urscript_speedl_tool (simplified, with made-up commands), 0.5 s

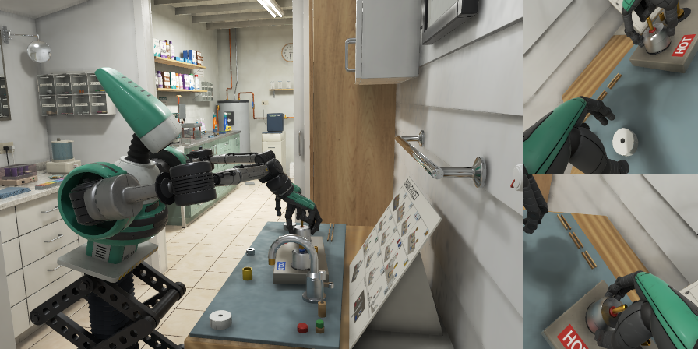R 114 396 1265, 0 100 0, 97 0 24, 46, tips 15 15 124, 25 75 126, 7 77 126, -10 43 56, -22 42 51. L 89 405 1496, 0 100 1, -85 0 52, 65, tips 15 -7 124, 24 -87 126, 6 -86 125, -10 -40 66, -21 -39 60. Base. Camera 470, 0 17 99, 100 2 0

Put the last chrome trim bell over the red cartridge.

right: speedl(in_tool([0.000, -0.001, 0.002, 0.00, 0.00, 0.00]), a=5)
right: rq_move(172)
right: set_thumb([0.000, 0.000, 0.000])
right: set_index([0.000, 0.000, 0.000])
right: set_middle([0.000, 0.000, 0.000])
right: set_ring([0.000, 0.000, 0.000])
right: set_little([0.000, 0.000, 0.000])
left: speedl(in_tool([0.000, 0.000, 0.000, 0.00, 0.00, 0.00]), a=5)
left: rq_move(81)
left: set_thumb([0.000, 0.000, 0.000])
left: set_index([0.000, 0.000, 0.000])
left: set_middle([0.000, 0.000, 0.000])
left: set_ring([0.000, 0.000, 0.000])
left: set_little([0.000, 0.000, 0.000])
set_base([0.000, 0.000, 0.000])
